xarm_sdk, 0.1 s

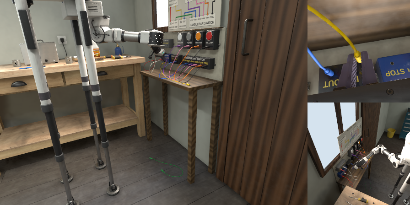R 794 91 859, 64 6 -77, -7 100 1, 11. Base. Camera -113 -1271 1061, 46 82 -33, 86 -50 -5
arm.set_servo_cartesian([794.1, 91.1, 858.5, 179.3, 40.0, -176.2])
arm.set_gripper_position(82)
base.move(0.0, 0.0, 0.0)

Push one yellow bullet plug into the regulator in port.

arm.set_servo_cartesian([808.5, 85.9, 860.5, 179.3, 40.0, -182.2])
arm.set_gripper_position(0)
base.move(-0.1, 0.0, 0.0)
